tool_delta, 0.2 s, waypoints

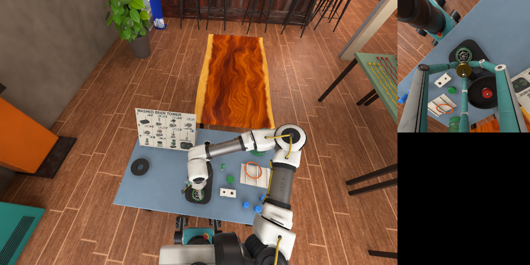R -8 923 212, -1 100 0, -21 0 98, 32, tips 0 -21 198, 19 10 199, -20 15 199. Base. Camera 1113, 0 85 53, 100 0 0

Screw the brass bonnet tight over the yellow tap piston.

R499499500500500565485t500517495i475488490m522483491 B500500500
